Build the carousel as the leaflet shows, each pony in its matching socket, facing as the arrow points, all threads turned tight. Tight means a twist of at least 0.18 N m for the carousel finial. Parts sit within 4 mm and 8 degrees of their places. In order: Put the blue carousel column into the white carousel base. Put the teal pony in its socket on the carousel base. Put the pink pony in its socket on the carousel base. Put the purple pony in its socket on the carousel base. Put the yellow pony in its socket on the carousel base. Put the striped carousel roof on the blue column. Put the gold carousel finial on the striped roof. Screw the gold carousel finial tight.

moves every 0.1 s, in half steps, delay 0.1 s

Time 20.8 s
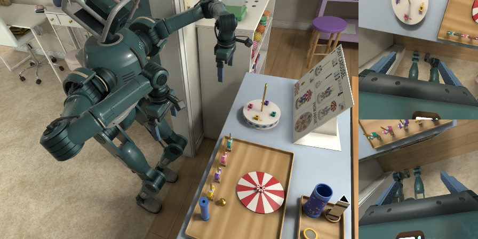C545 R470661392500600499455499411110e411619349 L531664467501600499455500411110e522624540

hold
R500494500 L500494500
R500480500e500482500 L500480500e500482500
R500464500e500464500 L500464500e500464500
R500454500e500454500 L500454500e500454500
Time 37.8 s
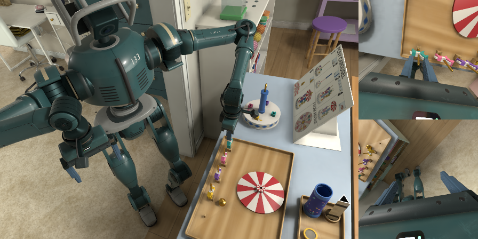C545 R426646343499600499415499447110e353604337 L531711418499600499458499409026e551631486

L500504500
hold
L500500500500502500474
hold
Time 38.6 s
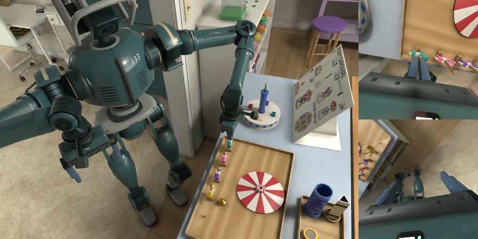C545 R426646343499600499415499447110e353604337 L531712418499600499458499409004e551632486

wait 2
L500480500
L502458501500496500500
L514440508501480498500
L527432518501460498500
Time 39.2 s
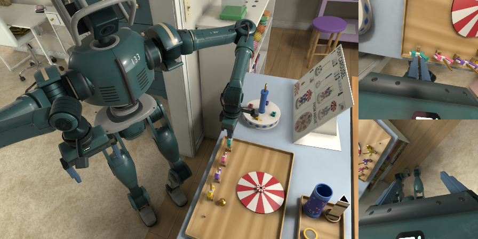C545 R426646343499600499415499447110e353604337 L531706418499600499460499408004e550630489

L546440532502432501500
L562456545502408501500
L571466549500396500500
L571468549501394498500
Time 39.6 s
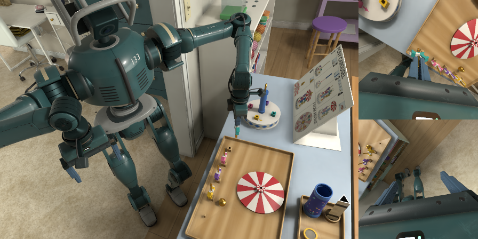C545 R426646343499600499415499447110e353604337 L542694426499600499515500401004e545627502

L570468551503396500500
L570468551500396500500
L571468549500396500500
L572468550501396498500e481504528
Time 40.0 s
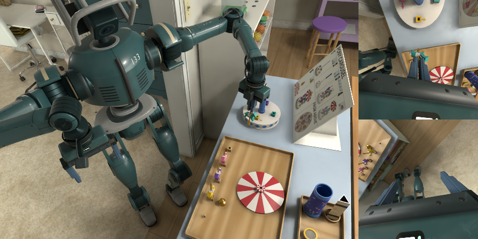C545 R426646343499600499415499447110e353604337 L557687437499600499581500442004e540627511

Re501504498 L571468549501394498500e485508523
L570466551501394498500e487508517
L570466551501396498500
L570472551500396500500
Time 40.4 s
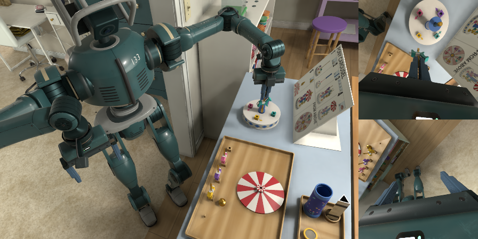C545 R426645343499600499415499447110e353604336 L573680448500600499599500517004e537628515

L568490549500398500500
L562514545501408498500
L539554528501442498500
L516584512501474498500
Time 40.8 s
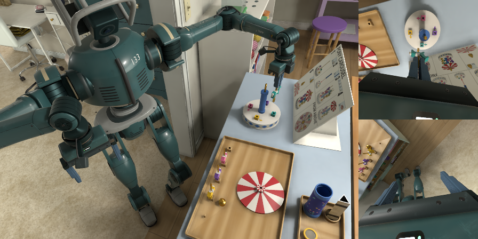C545 R426646343499600499415499447110e353604336 L586680457500600498564501577004e537627515

L503582502
L500562500
L499532502
hold
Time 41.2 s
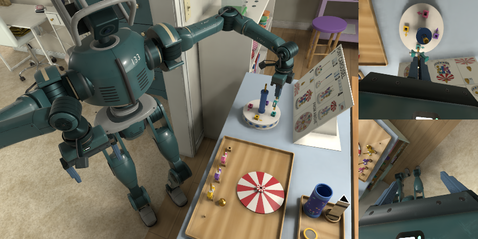C545 R426646343499600499415499447110e353604336 L587696458500600499559501580004e538627514

hold
hold
hold
L501508498500502500500
L502514497500504500500
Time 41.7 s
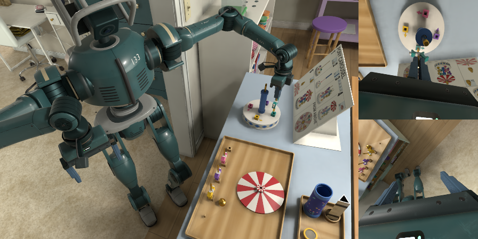C545 R426646343499600499415499447110e353604336 L587696458501600499560501580004e538627514

L501516496
L501514498
L500514500
L499516502
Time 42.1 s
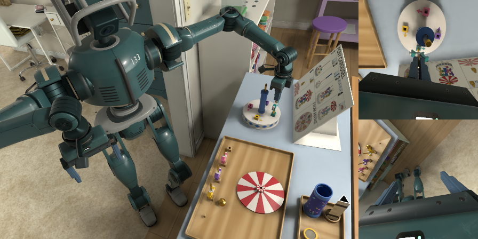C545 R426646343499600499415499447110e353604336 L588700458501600499561501579004e539627513

L499516502
L500516500
hold
hold
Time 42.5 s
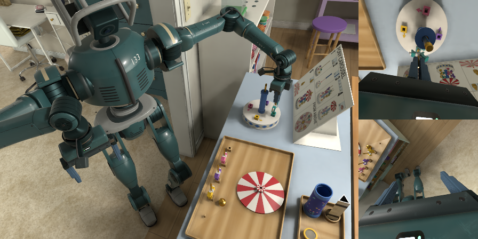C545 R426646343499600499415499447110e353604336 L588703458501600499561501579004e539627512

L500500500
hold
L500500500500500500522
hold
hold
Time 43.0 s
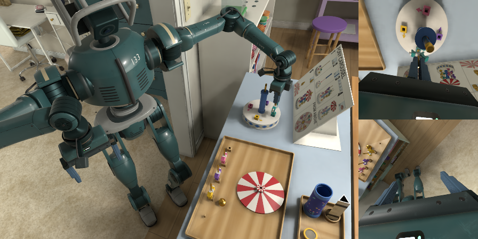C545 R426646343499600499415499447110e353604336 L588703458501600499561501579018e539627512

hold
hold
hold
L500472500
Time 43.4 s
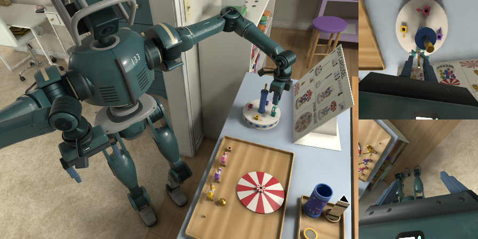C545 R426646343499600499415499447110e353604336 L588703458501600499561501579026e539627512

L495448494
L467454470500496500500
L439478445499494502500
L423494429499492502500
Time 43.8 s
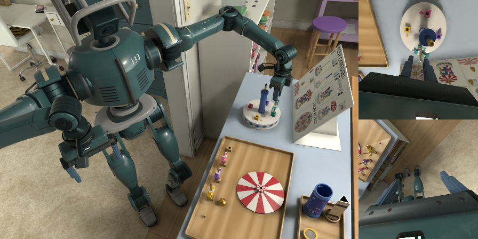C545 R426646343499600499415499447110e353604336 L581694452501600498559501581026e538627513

L419504425500492500500
L417506424500492500500
L416506423500490503500
L416506426500490503500
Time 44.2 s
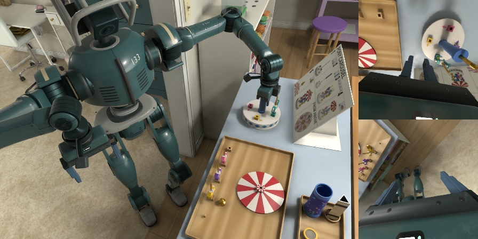C545 R426646343499600499415499447110e353604336 L563695435500600499554501584026e542627507

L419506425500492500500e531502446
Re500500500 L417506424500492500500e530496435
L417506424499490502500
L419506425499490502500
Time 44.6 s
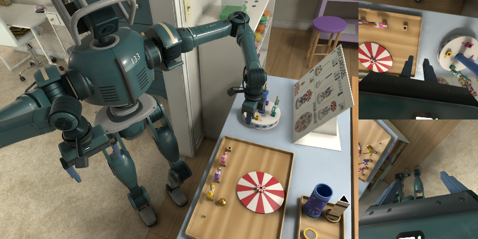C545 R426646343499600499415499447110e353604336 L545696419500600499548501588026e549627493

L416508426500492503500
L417506424499492502500
L422508428500492500500e514498403
L440516447500492500500
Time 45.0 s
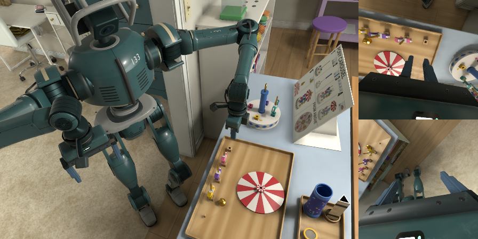C545 R426646343499600499415499447110e353604336 L529698405500600499543501590026e553628472

L463522466
L483518487
L495506496499500502500
L500500500
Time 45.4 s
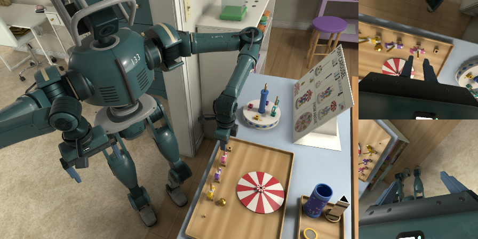C545 R426646343499600499415499447110e353604336 L522701399500600499541501591026e553629465

hold
hold
L500526500
L501550498500500497500
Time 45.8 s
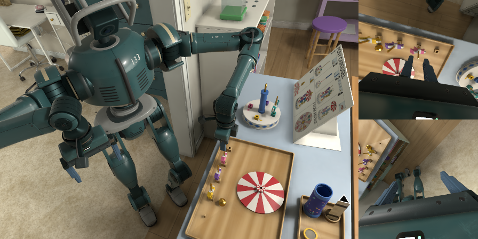C545 R426646343499600499415499447110e353604336 L522702398499600499540502591026e553630465

L502550501
L502536501
L500520500
hold
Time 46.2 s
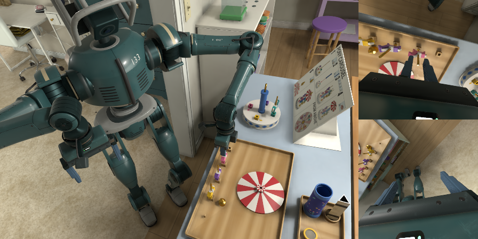C545 R426646343499600499415499447110e353604336 L522712399500600499540501591026e553633463

L500500500
L500500500500500500474
hold
hold
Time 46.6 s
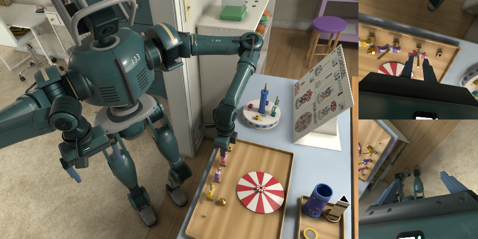C545 R426646343499600499415499447110e353604336 L522712398500600499540501591011e553633463

hold
hold
hold
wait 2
L500480500
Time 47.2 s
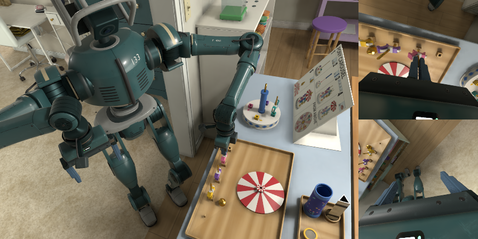C545 R426646343499600499415499447110e353604336 L522712399501600499540501591004e553633463

L502460504
L511448521500502500500
L525446547502504501500
L538452569500506500500
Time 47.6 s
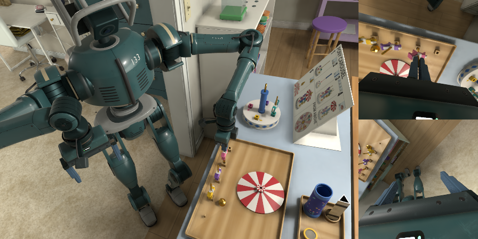C545 R426646343499600499415499447110e353604336 L524703402500600499541501591004e553629471

L546460585500506500500
L549464593502506501500
L551464592502508501500
L551466592500508500500
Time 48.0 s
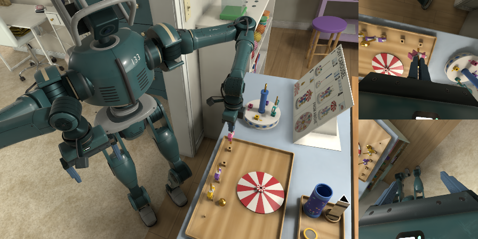C545 R426646343499600499415499447110e353604336 L535693423500600499547501589004e548627497

L551466592501506498500
L551464592503506500500
L549464590502508501500e438510581
L551466592500508500500e437518573
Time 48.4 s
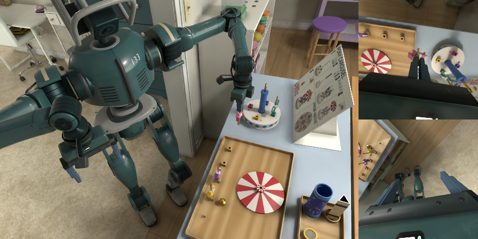C545 R426646343499600499415499447110e353604336 L545686440500600499550501586004e535628517

L549466590501508498500
L551466592501506498500
L551468592503506500500
L549484590502508501500
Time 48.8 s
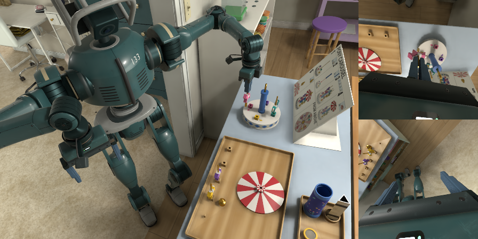C545 R426646343499600499415499447110e353604336 L556679460500600498555501584004e523631529

L545506582500508500500e459512527
L530548553
L513586523501502498500
L502586507
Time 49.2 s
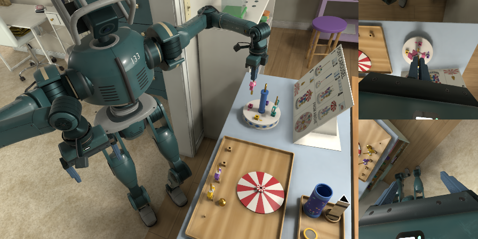C545 R426646343499600499415499447110e353604336 L564688475500600499559501581004e517632533

L499562502e500504500
L500532500
hold
hold
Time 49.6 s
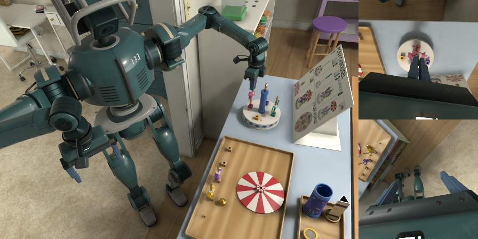C545 R426646343499600499415499447110e353604336 L564696475500600499559501581004e517632533

L498500499
hold
hold
L500508500
L500514500500498500500
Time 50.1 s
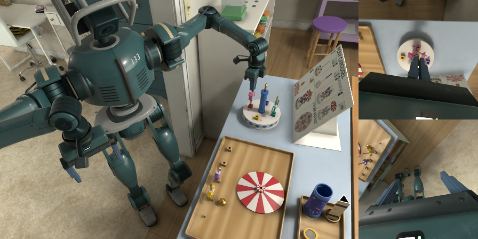C545 R426646343499600499415499447110e353604336 L564697475500600499559501581004e517632533

L500516500
L500514500
L500514500
L500516500
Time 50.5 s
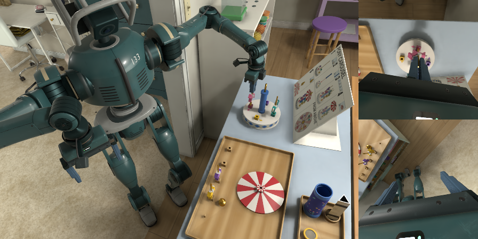C545 R426646343499600499415499447110e353604336 L564700475501600499558500581004e517632533

L500516500
L500514500
hold
hold
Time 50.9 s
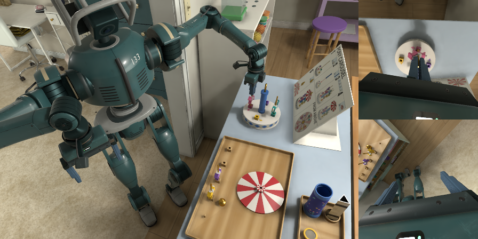C545 R426646343499600499415499447110e353604336 L564703475500600499558501582004e518632532

L500502500500500500522
hold
hold
hold
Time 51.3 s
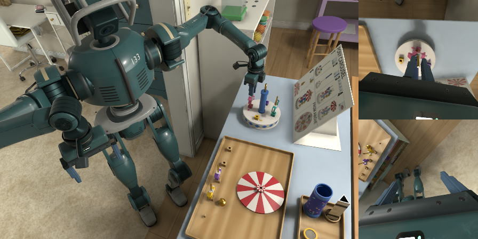C545 R426646343499600499415499447110e353604336 L564703475500600499558501582026e518632532

hold
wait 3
L498474499
L495450494e491506506
L481456465500498500500
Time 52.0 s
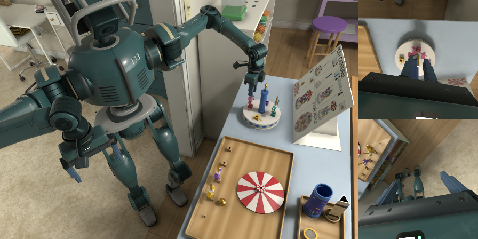C545 R426645343499600499415499447110e353604336 L563698474500600499558501582026e517632533

L467474432500496500500
L455490410500494500500
L452500405500492500500
L449506406500494500500e561494446
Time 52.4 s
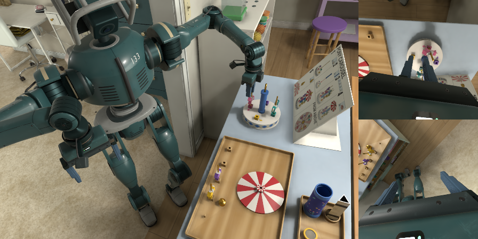C545 R426646343499600499415499447110e353604336 L555694457501600499554500584026e526630526

L449506406500494500500e563496437
L449504406500494503500
L450504404499494502500
L450506404499494502500
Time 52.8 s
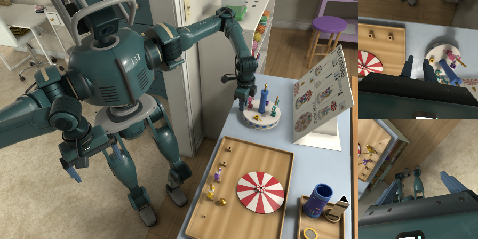C545 R426645343499600499415499447110e353604336 L545695439500600500551500586026e540628510

L449506406500492500500
L450504404500492500500
L452504405499494502500
L450504404499494502500e528488385
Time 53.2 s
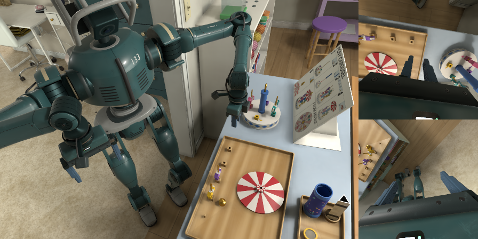C545 R426646343499600499415499447110e353604336 L533696416500600500546500589026e551626487

L450504404499494502500e519486383
L452504405498494499500e507490379
L451504407498494499500
L451504407499494502500
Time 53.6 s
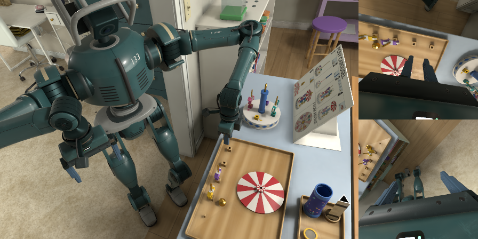C545 R426646343499600499415499447110e353604336 L523697397500600500543500590026e553624461

L452506411499494502500
L465516433500496500500
L479522459500498500500
L491518483
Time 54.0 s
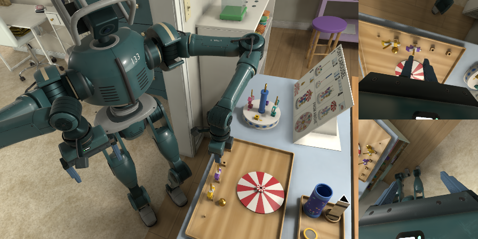C545 R426646343499600499415499447110e353604336 L514700381500600500539500592026e549626444

L496506495
hold
hold
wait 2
L503526500498498499500
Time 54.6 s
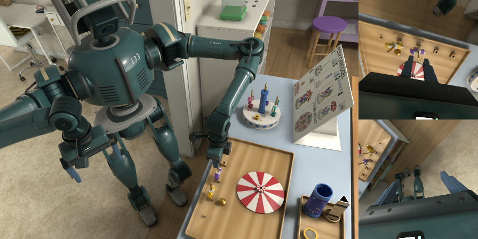C545 R426646343499600499415499447110e353604336 L513701380499600500539500592026e549627443

L504548501497500498500
L503550502e496518492
L500538500e498508493
L500520500e498508496
